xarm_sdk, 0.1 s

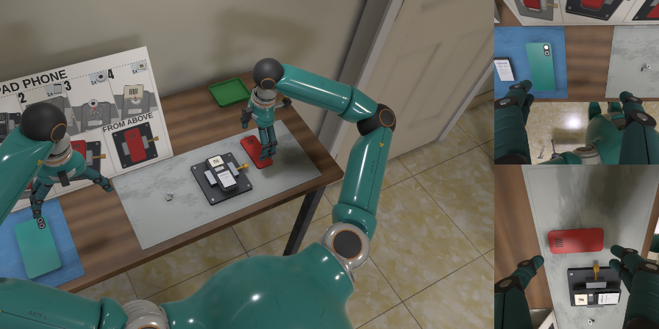R 490 -200 65, 0 1 -100, -100 -6 0, 100, tips 0 -59 146, 12 58 147, -12 58 147. L 417 277 158, 0 0 -100, 0 -100 0, 126, tips 0 75 145, 12 -74 147, -12 -74 147. Base. Camera -165 240 1001, 50 -33 -80, -42 -90 10
right.set_servo_cartesian([489.7, -200.1, 65.2, -179.9, 0.3, -86.7])
right.set_gripper_position(675)
right.move_thumb(0.0, -59.0, 145.9)
right.move_index(11.5, 58.4, 146.8)
right.move_middle(-11.5, 58.1, 146.8)
left.set_servo_cartesian([416.7, 277.4, 158.4, -180.0, 0.0, 0.0])
left.set_gripper_position(850)
left.move_thumb(0.0, 75.1, 145.4)
left.move_index(11.5, -74.0, 146.6)
left.move_middle(-11.5, -74.0, 146.6)
base.move(0.0, 0.0, 0.0)

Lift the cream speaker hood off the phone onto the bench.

right.set_servo_cartesian([487.0, -170.5, 67.0, -180.0, 0.3, -86.6])
right.set_gripper_position(580)
right.move_thumb(0.0, -53.8, 145.9)
right.move_index(11.5, 47.7, 146.9)
right.move_middle(-11.5, 46.9, 146.8)
left.set_servo_cartesian([416.8, 277.5, 158.2, -180.0, 0.0, 0.0])
